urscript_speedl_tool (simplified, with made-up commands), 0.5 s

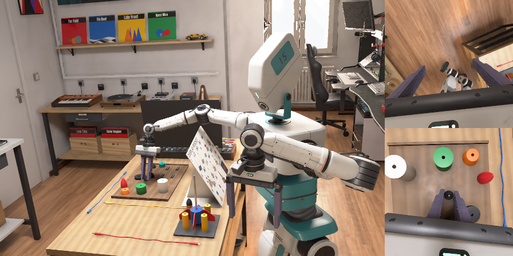R -305 844 1805, -14 94 -30, -91 0 41, 24. L 142 607 971, 0 100 1, -88 0 48, 128. Base. Camera 890, -2 31 95, 100 7 0

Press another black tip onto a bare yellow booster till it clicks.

right: speedl(in_tool([0.105, -0.108, -0.066, 0.14, 0.00, -0.40]), a=5)
right: rq_move(255)
left: speedl(in_tool([0.000, 0.000, 0.000, 0.00, 0.00, 0.00]), a=5)
left: rq_move(0)
set_base([0.000, 0.000, 0.000])
